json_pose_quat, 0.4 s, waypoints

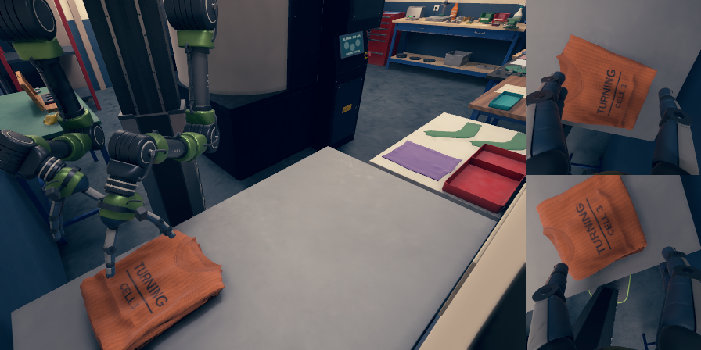R 412 -125 258, 29 16 -94, 18 -98 -11, 126, tips 0 -75 146, 12 74 147, -12 74 147. L 542 33 263, 22 12 -97, 66 -75 6, 126, tips 0 76 146, 12 -74 147, -12 -74 147. Base. Camera 1008 247 762, -80 14 -58, 19 98 -3
{"right": {"position": [0.412, -0.125, 0.258], "rotation": [0.067, -0.982, -0.083, -0.155], "gripper": 0.126, "thumb": [0.000, -0.075, 0.146], "index": [0.012, 0.074, 0.147], "middle": [-0.012, 0.074, 0.147]}, "left": {"position": [0.542, 0.033, 0.263], "rotation": [0.016, -0.927, -0.353, -0.125], "gripper": 0.126, "thumb": [0.000, 0.076, 0.146], "index": [0.012, -0.074, 0.147], "middle": [-0.012, -0.074, 0.147]}, "base": [0.000, 0.000, 0.000]}

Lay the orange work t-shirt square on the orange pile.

{"right": {"position": [0.398, -0.112, 0.272], "rotation": [0.077, -0.983, -0.059, -0.156]}, "left": {"position": [0.522, 0.057, 0.277], "rotation": [0.014, -0.921, -0.370, -0.123]}}
